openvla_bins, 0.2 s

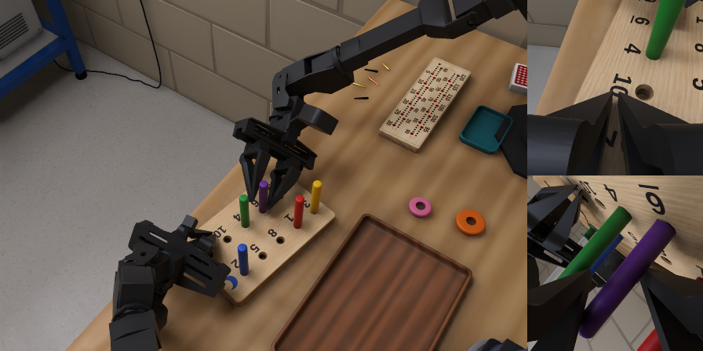R -1 36 846, -22 92 -32, 73 37 57, 34. L -85 100 845, 37 -15 92, 86 43 -28, 4. Camera 771, -1 -59 -81

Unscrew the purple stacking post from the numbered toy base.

128 127 129 125 134 126 86 128 128 128 128 128 128 16
